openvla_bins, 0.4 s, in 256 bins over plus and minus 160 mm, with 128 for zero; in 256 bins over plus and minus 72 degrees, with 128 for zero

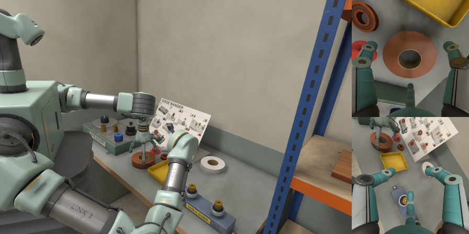R 19 139 866, -1 23 97, 100 6 -1, 72, tips 0 -44 147, 38 22 147, -38 22 147. L -178 207 1181, -5 93 37, 14 37 -92, 142, tips 0 82 146, 71 -41 146, -71 -41 147. Base. Camera 1486, 5 -93 -36

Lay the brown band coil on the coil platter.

128 128 128 128 128 128 129 128 128 128 128 128 128 128 128 128 128 130 129 128 128 128 255 128 128 128 128 128 128 128 128 128 128 128 128
